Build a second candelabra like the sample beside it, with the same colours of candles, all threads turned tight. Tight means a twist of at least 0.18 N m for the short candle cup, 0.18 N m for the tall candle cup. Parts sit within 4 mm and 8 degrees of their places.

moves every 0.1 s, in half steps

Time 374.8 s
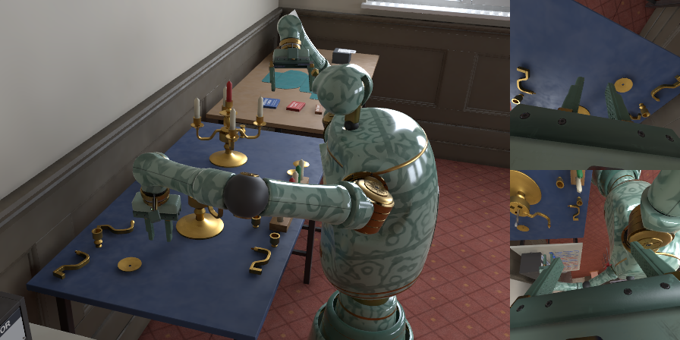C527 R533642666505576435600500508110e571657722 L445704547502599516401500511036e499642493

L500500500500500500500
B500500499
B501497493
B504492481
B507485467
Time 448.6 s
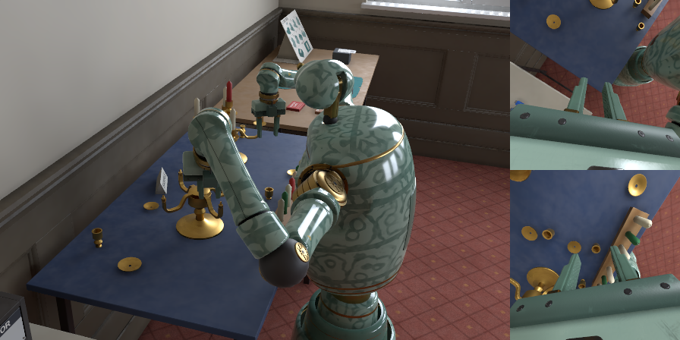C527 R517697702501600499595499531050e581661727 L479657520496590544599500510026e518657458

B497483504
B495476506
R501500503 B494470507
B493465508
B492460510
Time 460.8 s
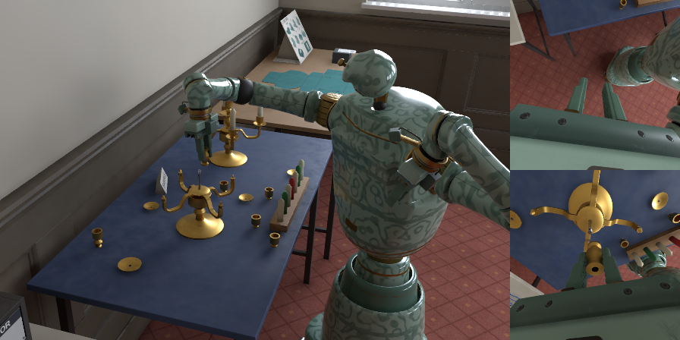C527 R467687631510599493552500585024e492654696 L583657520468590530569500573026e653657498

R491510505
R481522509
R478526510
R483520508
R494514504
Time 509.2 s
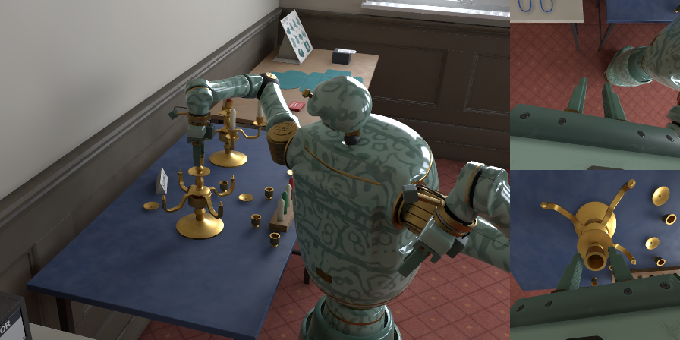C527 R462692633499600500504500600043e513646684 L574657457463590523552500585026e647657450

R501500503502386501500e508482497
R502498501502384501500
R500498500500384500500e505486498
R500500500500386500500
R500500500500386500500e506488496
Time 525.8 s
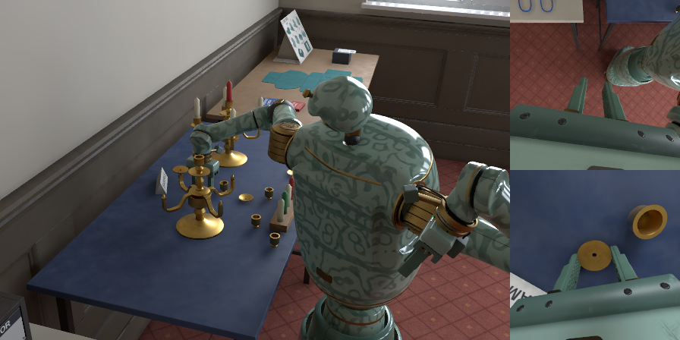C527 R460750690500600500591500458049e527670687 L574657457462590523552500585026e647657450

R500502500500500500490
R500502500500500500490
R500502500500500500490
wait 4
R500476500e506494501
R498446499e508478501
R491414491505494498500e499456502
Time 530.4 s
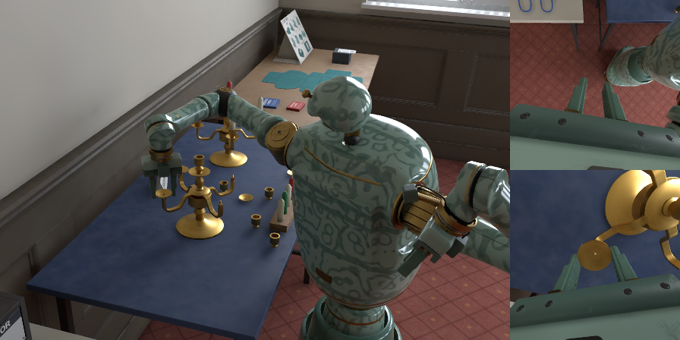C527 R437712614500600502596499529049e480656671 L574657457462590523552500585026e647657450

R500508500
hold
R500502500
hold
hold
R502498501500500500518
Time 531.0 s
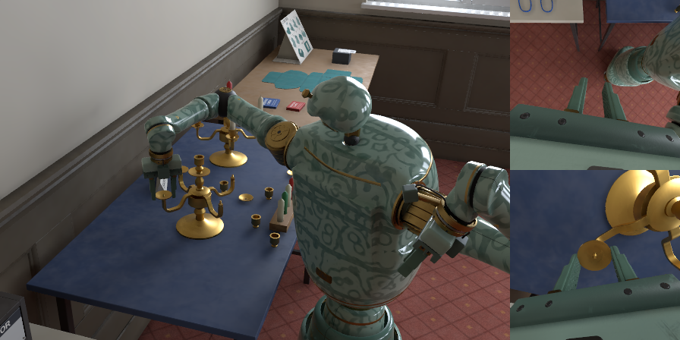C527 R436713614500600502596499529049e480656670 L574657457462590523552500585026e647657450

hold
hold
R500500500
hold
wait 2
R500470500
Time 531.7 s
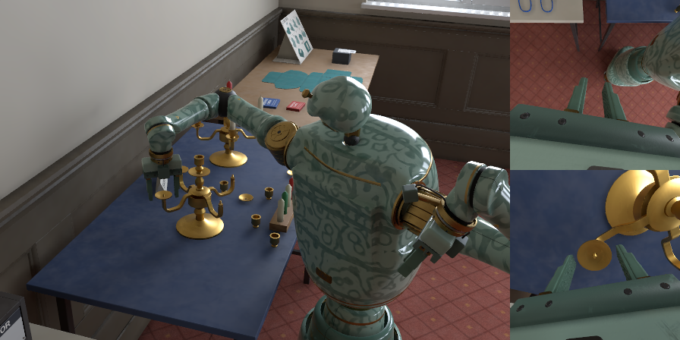C527 R437713614500600503596499529067e480656670 L574657457463590523552500585026e647657450

R498440504499500502507e500504500
R494422519499496502500e508496506
R486422540499490502500
R488436571500482500500
R492454591500478500500
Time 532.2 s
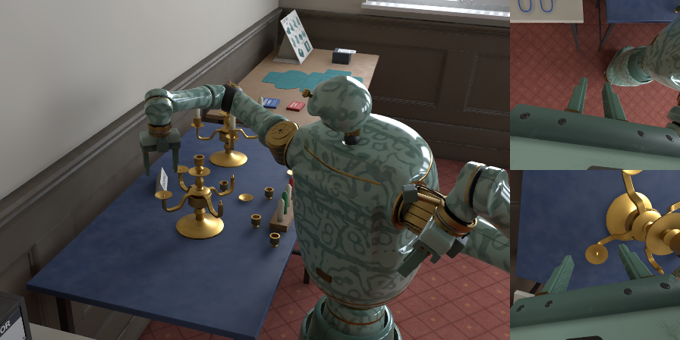C527 R434695625499600502593500538074e484653673 L574657457463590523552500585026e647656450

R501480586500480500500
R507502567500484500500
R507508538500490500500
hold
hold
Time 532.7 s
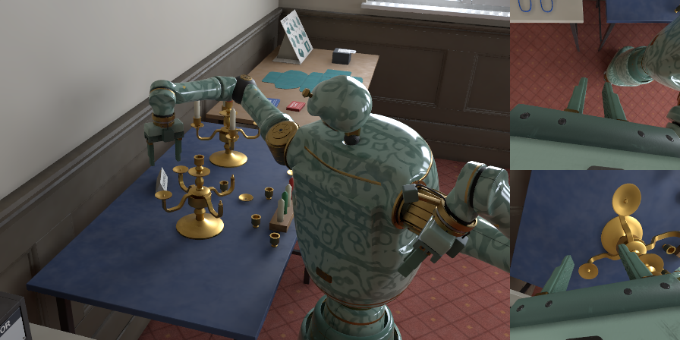C527 R435694636499600501588501547074e494647678 L574657457462590523552500585026e647656450

hold
hold
B500500499
B496501491
B489502476
B482504459
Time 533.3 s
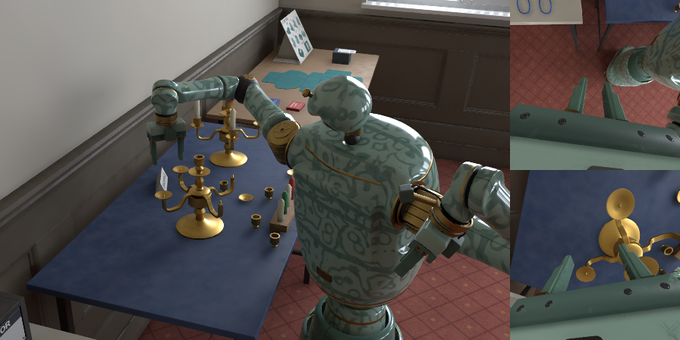C527 R438695641499600502590500544074e498647681 L572657458463590524555500584026e645656449

R503498503500500500500 B476505445
B471507435
R502500501 B469507431
B469507430
B472506436
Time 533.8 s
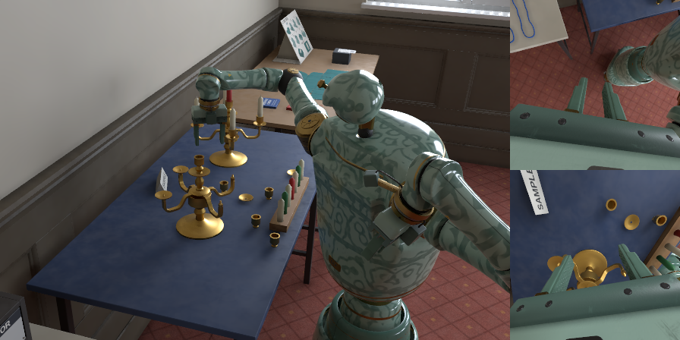C527 R471694679499600502597500523074e538647704 L560657470470590532572500569026e628656445

B476506446
B482504460
B490502477
hold
hold
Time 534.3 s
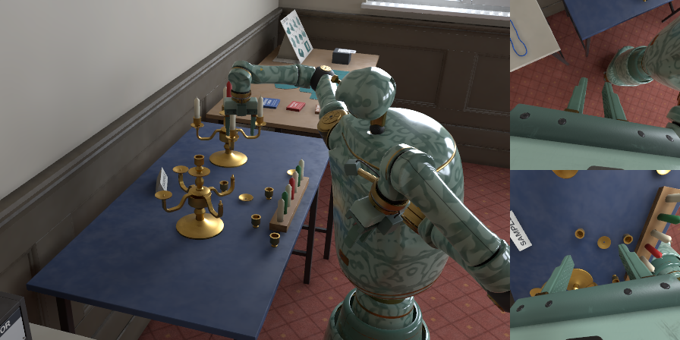C527 R492695696499600502599500510074e562647712 L554657478474590535580500559026e619656444

hold
hold
hold
hold
hold
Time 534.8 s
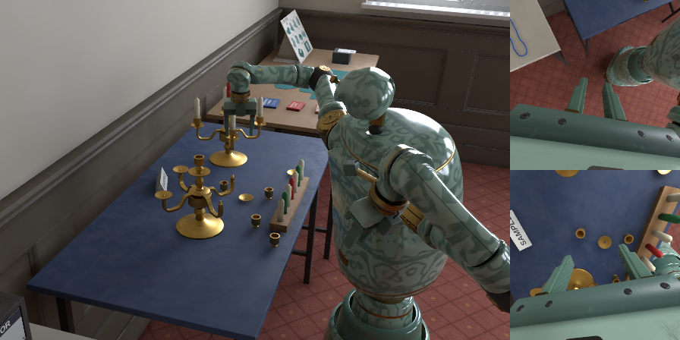C527 R491695696500600502599500511074e561647712 L554657477474590535580500560026e619656444

R515524511500492500500
R530550520500484500500
R535580509498480499500
R531602485498480499500
R521612463498482499500e502526505
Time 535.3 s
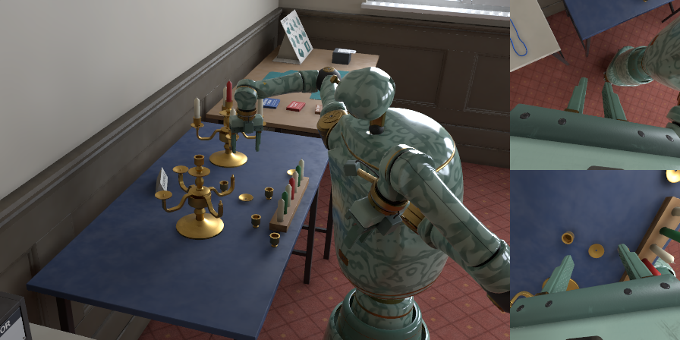C527 R498714695500600501597499525074e567648712 L554657477474590535580500560026e619656444

R511610450499484502500
R504604443499486502500
R503598440498488499500
R501578448498492499500
R500558461500494500500
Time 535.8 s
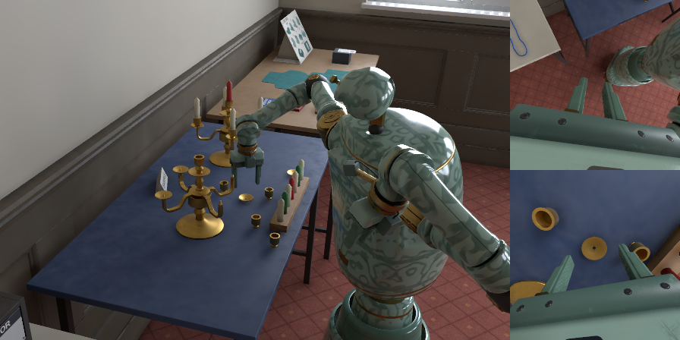C527 R499738682500600500594500535074e558655713 L553657477474590535580500560026e619656444

R499530478
hold
hold
hold
hold
R502526501499500502500
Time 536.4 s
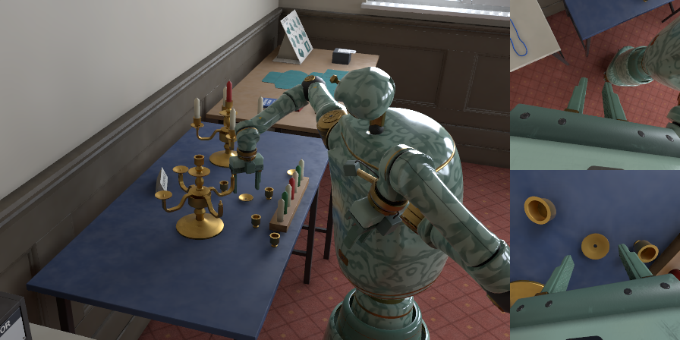C527 R498741680500600500593500536074e555656713 L554657477474590535580500560026e619656444

R502550501
R503550499
R501532498
R502516501
hold
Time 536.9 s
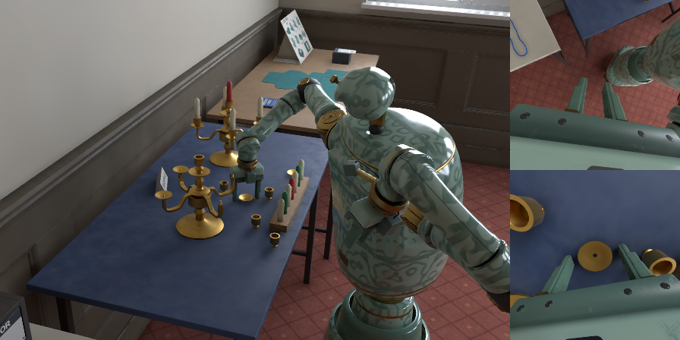C527 R499750680499600500593501536074e552658712 L554657477474590535580500560026e619656444

hold
R500502500500500500460
R500502500500500500460
R500502500500500500460
R500502500500500500490
R500502500500500500490
R500502500500498500490
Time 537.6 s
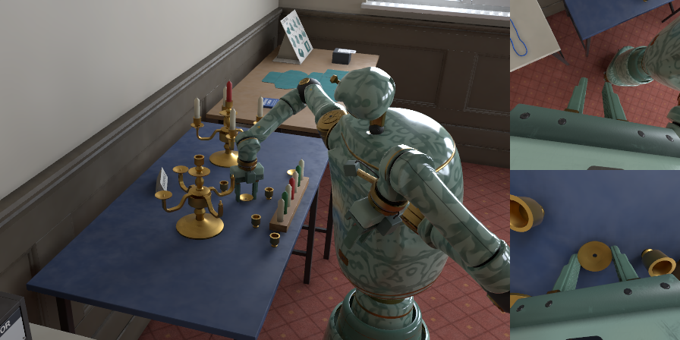C527 R499750680499600500593501535051e552658712 L554657477474590535580500560026e619656444

hold
hold
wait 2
R500474500
R499444497e524492504
R490416484e521496503
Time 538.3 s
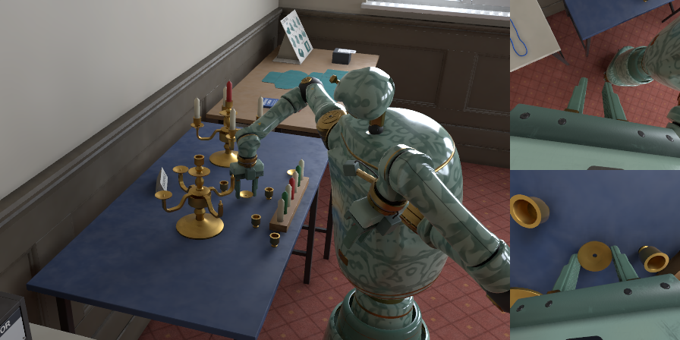C527 R499745680499600500593501536051e554657713 L553657478474590535580500560026e619656444

R480400467
R476388456
R479382449
R490384440501500498500
R494392430
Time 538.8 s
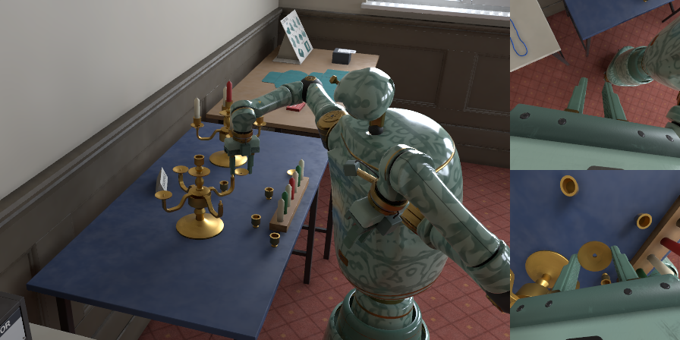C527 R494717668499600500593500536051e551657712 L554657478474590535580500560026e619657444

R493418409
R489450394
R485478401500500500500
R487494422
R493500457500500500500
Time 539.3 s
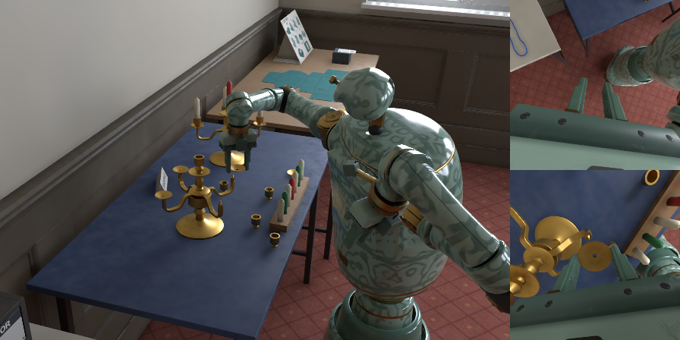C527 R491705645500600501593500536051e529665704 L553657477474590535580500560026e619657444

R498500486
hold
hold
R495510515
R488518532
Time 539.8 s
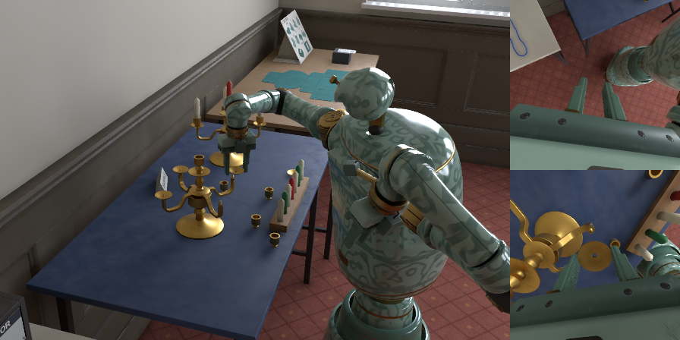C527 R490706644500600501593500536051e528665704 L554657477474590535580500560026e619657444

R487522538502500501500
R487520534
R493516521
R496510509
R499510502
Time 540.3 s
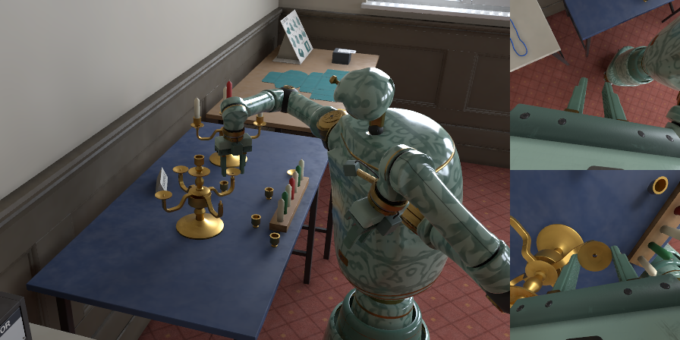C527 R487711651500600502593500536051e532664706 L554657477474590535580500560026e619657444

R501510498
hold
hold
hold
R502504501
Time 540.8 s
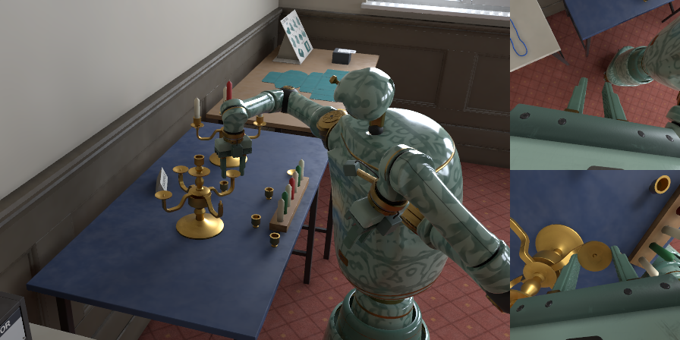C527 R487712651499600502593500536051e532664706 L554657477474590535580500560026e619657444

R502510501
hold
R500502500
hold
hold
R500500500500500500518
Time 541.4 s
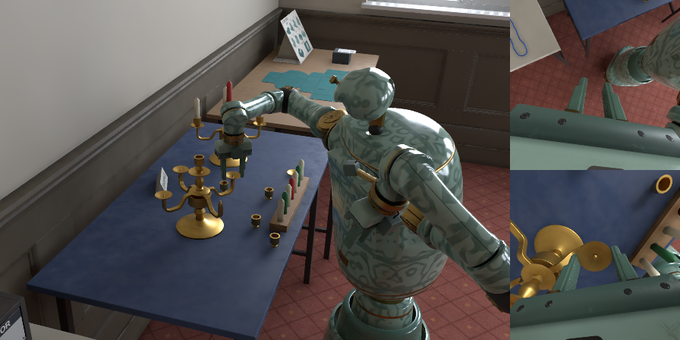C527 R488713651500600502593500536051e532665706 L554657477474590535580500560026e619657444

hold
hold
hold
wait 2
R502470501
R507442510500500500505
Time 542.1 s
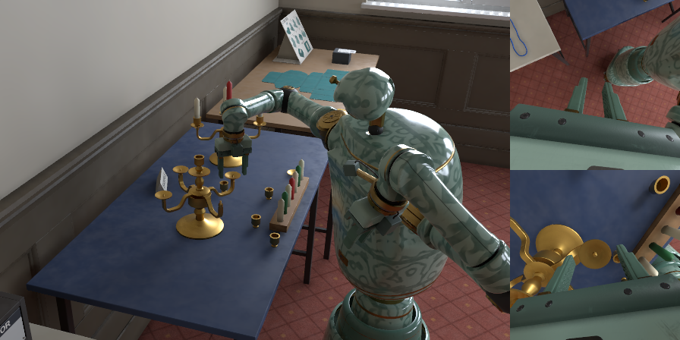C527 R488710651499600502593500536070e532664706 L554657477474590535580500560026e619657444

R525444537498500499500
R544468568496502498500
R559488592496502498500e623462538
R566500602496502498500e635462526
R566508607496502498500e640468515
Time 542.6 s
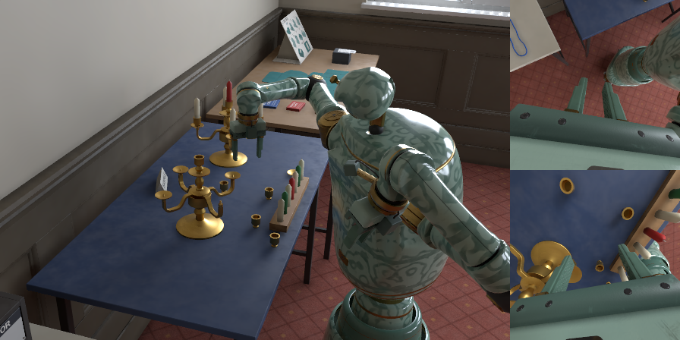C527 R501704671500600499594500535074e556656713 L554657478474590535580500560026e619656444

R566512607e635468502
R565516608498502499500e620478491
R566524607499502497500e606484484
R564532606499504497500e592490480
R563540603
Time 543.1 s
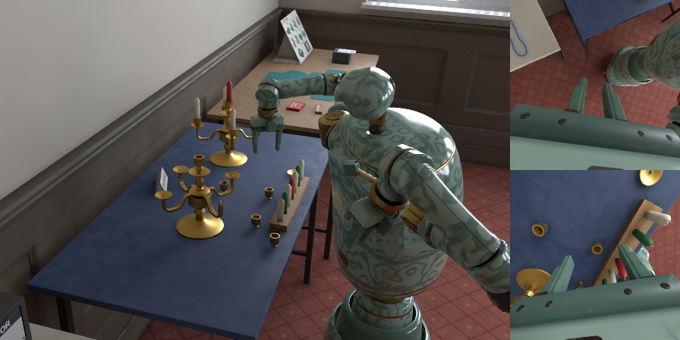C527 R518711699501600497594500533074e586651710 L554657477474590535580500560026e619656444

R563548599
R563554594502502501500
R564562588504504502500e545516483
R564570582e537522486
R563578574504502500500e531528490
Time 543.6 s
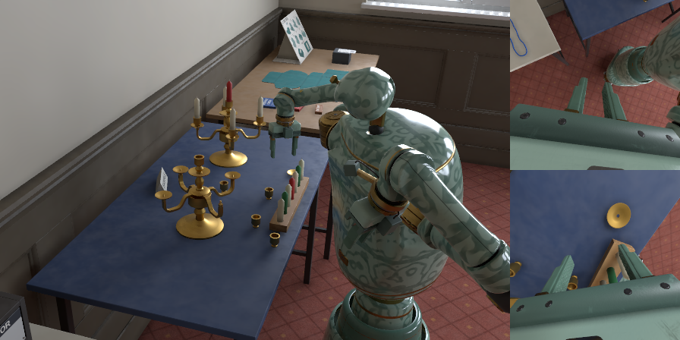C527 R535727722500600497595500531074e601653705 L554657477474590535580500560026e619657444

R560578567504502500500e524532491
R550568553504502500500
R536552536
R518526519
R507508508
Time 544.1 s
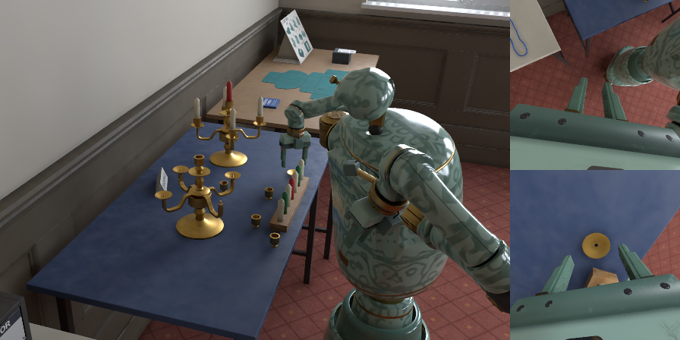C527 R545741732500600499595500530074e605659704 L554657478474590535580500560026e619657444

R500500500502500501500
hold
hold
hold
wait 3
R497500501
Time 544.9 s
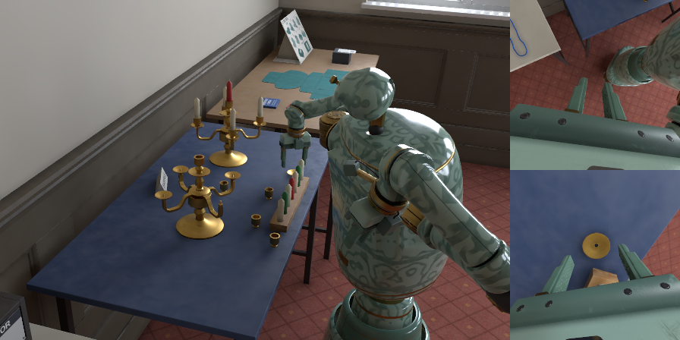C527 R544741732500600500595500530074e605659703 L554657477474590535580500560026e619657444

hold
R500500500
hold
R503514499
R504540500
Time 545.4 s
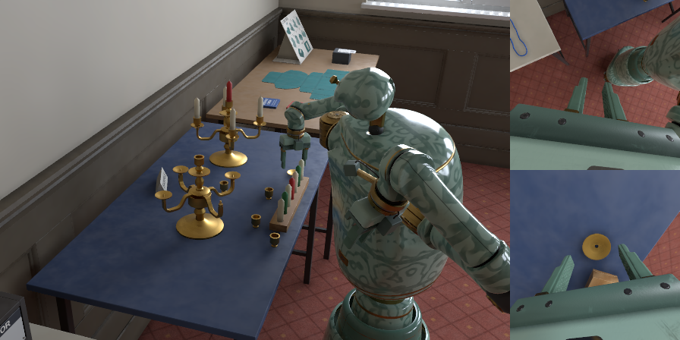C527 R544743732500600500595500530074e605659704 L554657477474590535580500560026e619657444

R506552501499500502500e499532502
R504542500e499524502
R503526499e494508504
hold
hold
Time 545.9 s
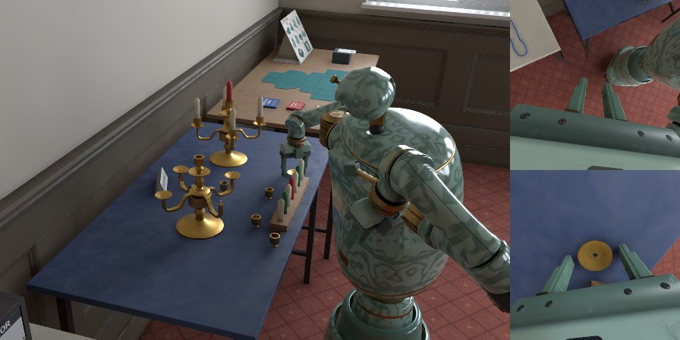C527 R545750732499600500595501530074e604663704 L554657477474590535580500560026e619656444

R500502500500500500460
R500502500500500500460
R502502501500500500460
R500502500500500500490
R500502500500500500490
R500502500500500500490
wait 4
